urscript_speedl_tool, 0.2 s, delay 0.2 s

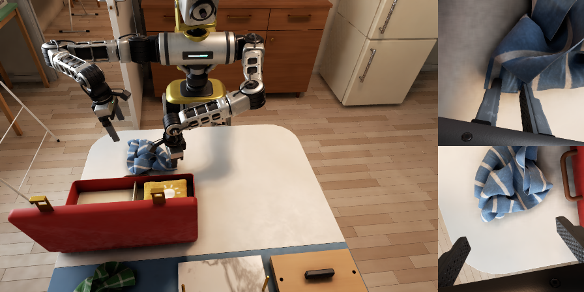R -338 679 808, 19 98 2, 11 0 -99, 110. L -150 824 781, -8 99 12, -36 -14 92, 24. Base. Camera 841, 2 68 73, 100 -3 0

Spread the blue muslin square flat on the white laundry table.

speedl(in_tool([0.000, 0.000, 0.000, 0.00, 0.00, 0.00]), a=5) # right
rq_move(1) # right
speedl(in_tool([0.000, -0.012, 0.002, 0.01, 0.01, 0.00]), a=5) # left
rq_move(218) # left
set_base([0.000, 0.000, 0.00])
